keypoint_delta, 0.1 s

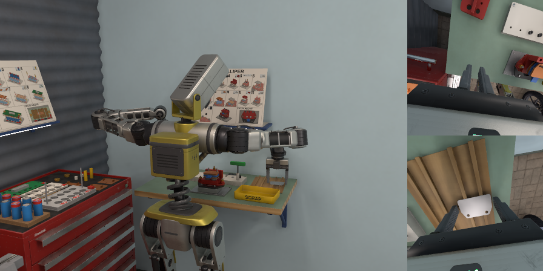R 368 630 1916, 0 100 0, 95 0 -30, 80. L -207 469 1930, 5 99 13, 93 0 -37, 17. Base. Camera 651, 0 20 98, 100 1 0

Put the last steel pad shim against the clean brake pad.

R499500501540500486463499510 B500500500
